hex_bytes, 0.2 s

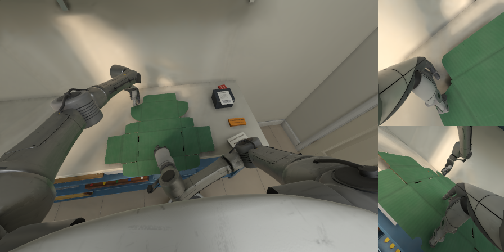R -141 662 245, -13 94 31, -37 -33 87, 75, tips 9 -11 133, 16 112 134, 6 48 80, -11 43 71. L -339 651 609, 7 88 -46, 12 -47 -87, 28, tips 15 -20 123, 16 -82 124, 6 -47 80, -11 -44 72. Base. Head -8 56. Camera 1479, 0 83 56, 100 0 0

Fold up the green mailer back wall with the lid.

8008008008008008006C080080F801800800800800800800800800800800800800800800800BB78018027F2800800800800800800800800800800800800800800
